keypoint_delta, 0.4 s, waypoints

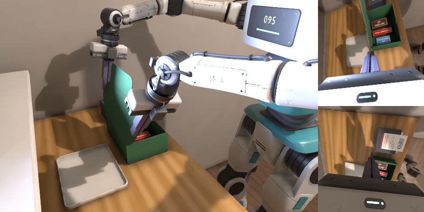R -211 336 822, -17 98 -9, 87 19 46, 2. L -67 362 545, -38 85 36, 86 19 47, 2. Base. Camera 524, 0 46 89, 100 0 0

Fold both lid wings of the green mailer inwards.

R504501502495500500505501499 L511503507491498497486496488 B500500500
